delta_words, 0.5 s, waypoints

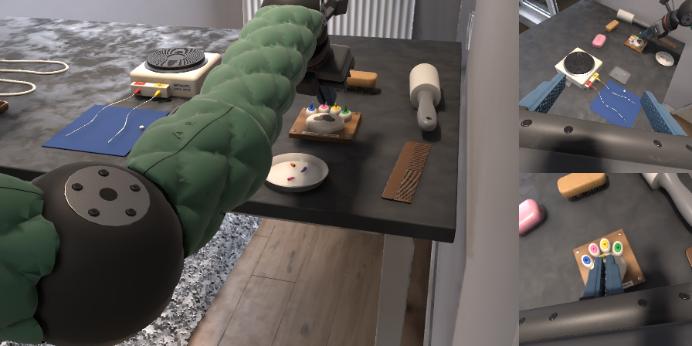R 95 383 889, 28 79 54, 89 0 -46, 4. L -374 174 973, 81 56 17, 15 8 -99, 110. Camera 444, -2 51 86, 100 4 0

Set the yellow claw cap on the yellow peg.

R right 1 down 1 tipaway 0 close 2 L right 0 tipaway 0
